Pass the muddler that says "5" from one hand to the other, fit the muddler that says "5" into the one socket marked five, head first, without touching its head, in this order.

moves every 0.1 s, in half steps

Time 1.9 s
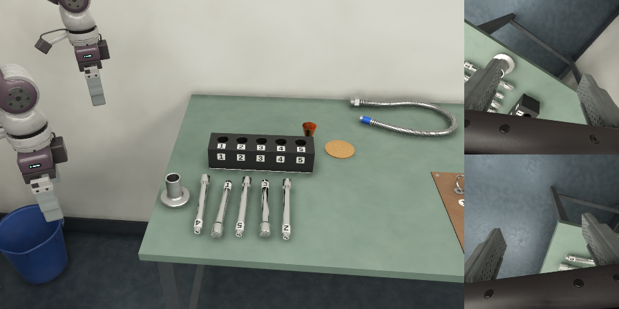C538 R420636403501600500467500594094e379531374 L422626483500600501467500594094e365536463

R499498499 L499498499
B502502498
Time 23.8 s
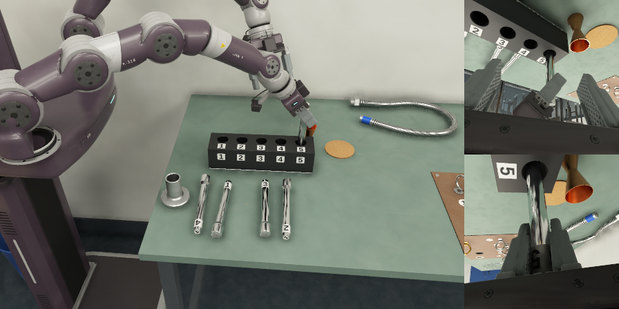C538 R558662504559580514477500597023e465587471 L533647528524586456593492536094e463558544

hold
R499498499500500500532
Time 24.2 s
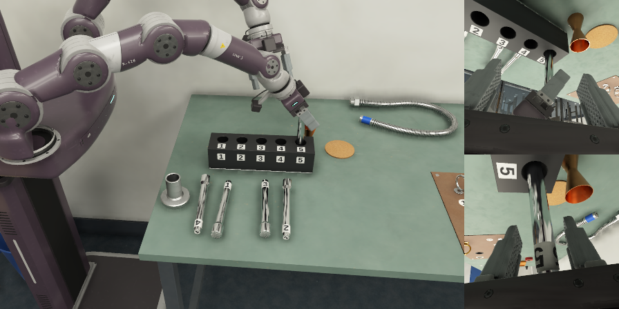C538 R558662504559580514477500597053e465588472 L533647528524586456593492536094e463558544

hold
R496494499500500500511
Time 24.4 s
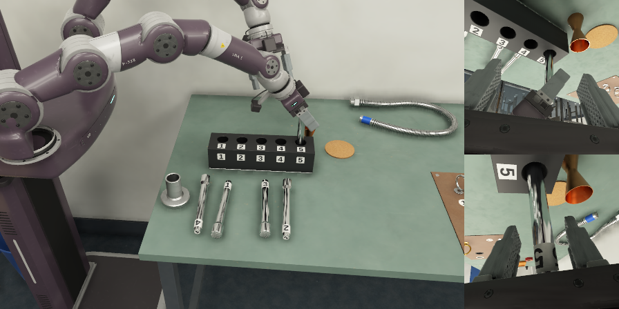C538 R558663504559580514477500597055e465587472 L533647528524586456593492536094e463558544

R487484496
R479468493501500499512
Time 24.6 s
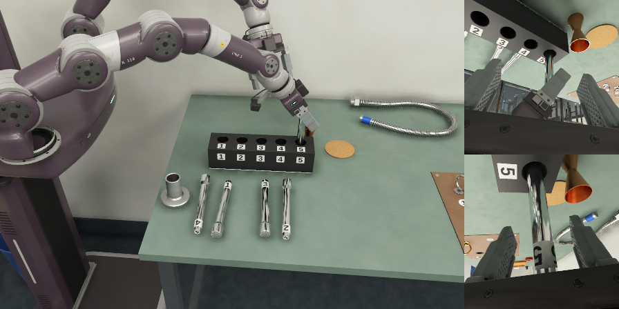C538 R557661504559580514477500597066e465585471 L533647528524586456593493536094e463558544

R462444490
R446422486500500500512
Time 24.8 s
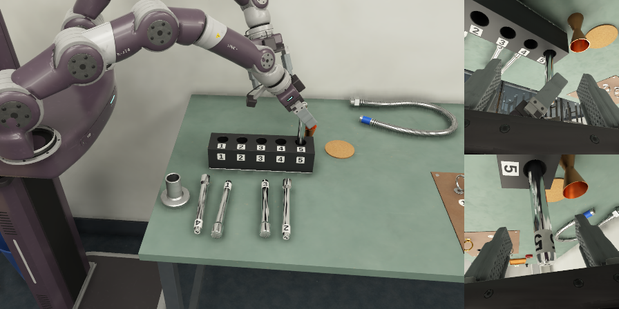C538 R553656504560579514477500597078e462578471 L533647528524586456593493536094e463558544

R439410485
R439412485499500501504
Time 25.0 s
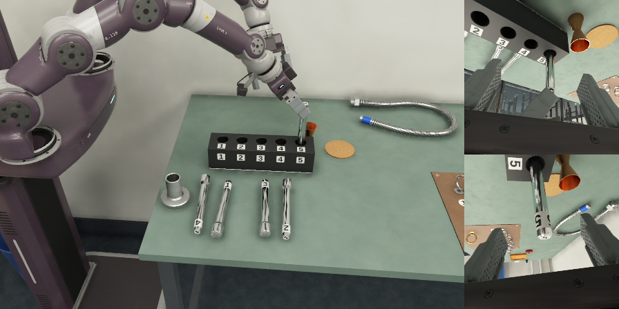C538 R547646502560579514477500597090e456567469 L533646528524586456593493535094e463558544

R442416485
R449426486
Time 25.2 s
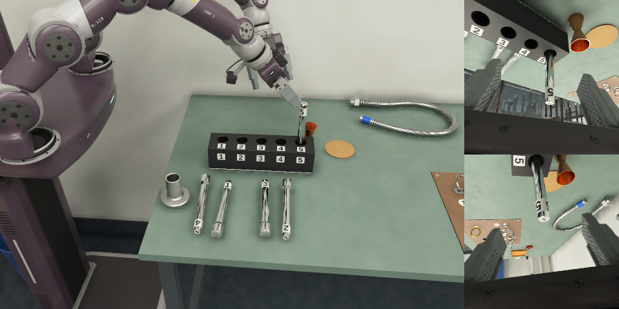C538 R541637501560579514477500597094e450558467 L533646528524586456593493536094e463558544

R462446490
R477470494
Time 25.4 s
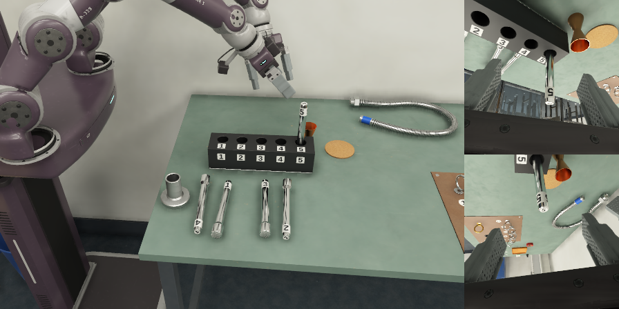C538 R536630499560579514477500597094e446552465 L533646528524586456593493536094e463558544

R490488496
hold
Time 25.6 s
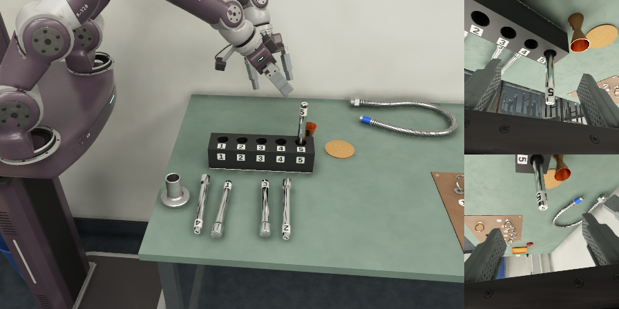C538 R535629499560579514477500597094e445551465 L533646528524586456593492536094e463558544

hold
hold
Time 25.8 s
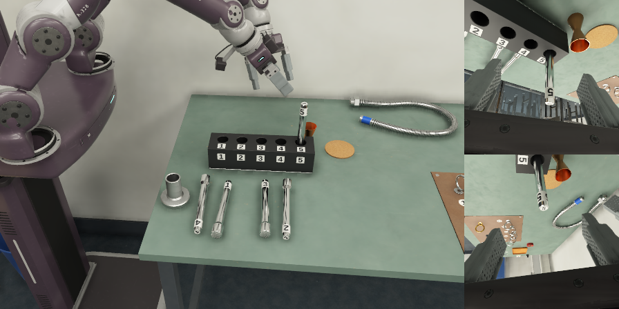C538 R536629499559579514477500597094e445551465 L533647528524586456593492536094e463558544

R496498499
hold
